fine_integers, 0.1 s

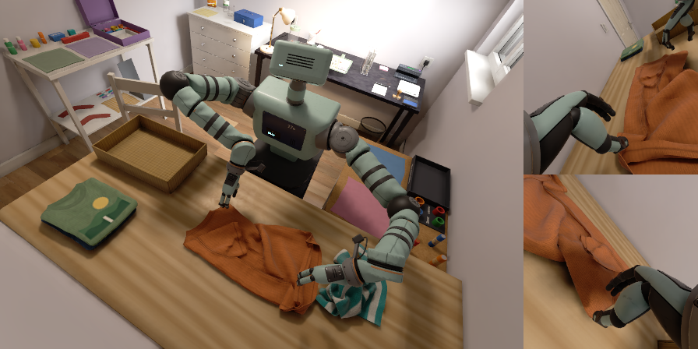R 439 -27 55, -2 0 -100, 100 4 -2, 39, tips 13 14 104, 18 65 106, 3 65 105. L 572 320 126, -1 -22 -97, -65 75 -16, 39, tips 12 -14 104, 18 -65 105, 4 -65 105. Base. Camera 873 245 794, -62 -24 -75, -49 86 12
43882,-2673,5503,-21582,-22555,235,3883,1300,1358,10441,1768,6520,10562,334,6483,10542,57236,31962,12641,10418,-28537,3159,3890,1231,-1350,10426,1765,-6488,10505,352,-6512,10533,0,0,0

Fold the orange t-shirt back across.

44001,-2581,5163,-21730,-22512,178,3910,1227,1407,10443,1761,6457,10563,339,6446,10537,55928,31385,13241,8757,-29590,2191,3901,1246,-1270,10428,1761,-6500,10504,356,-6519,10529,-6,-2,0
